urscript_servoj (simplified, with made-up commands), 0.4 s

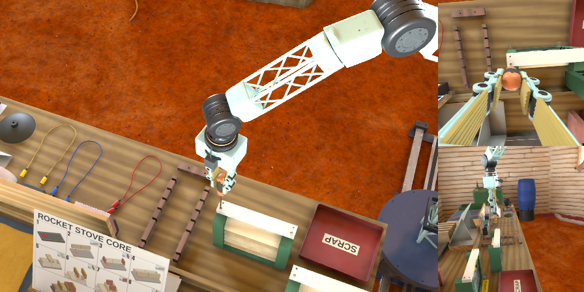R joints -35 54 69 0 57 137, 826 555 389, 0 0 -100, -98 21 0, 29. Torso joints 334. Base. Camera 539 1312 1822, 20 -51 -84, -93 -36 0
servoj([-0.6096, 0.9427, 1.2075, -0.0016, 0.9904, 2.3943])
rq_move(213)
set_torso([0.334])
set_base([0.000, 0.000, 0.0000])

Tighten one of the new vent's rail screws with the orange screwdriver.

servoj([-0.6107, 0.9426, 1.2066, 0.0002, 0.9934, 1.7413])
rq_move(225)
set_base([0.000, 0.000, 0.0002])
